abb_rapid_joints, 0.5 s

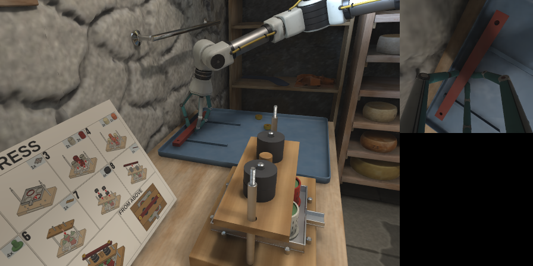R joints 82 32 -101 66 80 -62 -138, 767 -267 22, 21 -1 -98, -97 7 -21, 29, tips 0 -26 199, 14 11 197, -14 11 197. Torso joints 384. Base. Camera 428 622 453, 31 -85 -43, -95 -31 -6
MoveAbsJ [81.9,31.5,-101.1,65.7,80.4,-62.4,-137.7], vmax, fine, tool0;
g_MoveTo 28.6;
Set_thumb [0.0,-25.7,198.9];
Set_index [14.0,11.4,197.4];
Set_middle [-14.4,11.3,197.2];
Set_torso [383.5];
Set_base [0.0,0.0,0.0];

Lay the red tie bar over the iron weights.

MoveAbsJ [83.6,33.2,-100.9,70.6,79.6,-64.5,-134.7], vmax, fine, tool0;
g_MoveTo 11.7;
Set_thumb [0.0,-13.8,196.0];
Set_index [8.0,5.0,195.1];
Set_middle [-7.4,4.3,195.0];
Set_base [0.2,0.0,0.0];
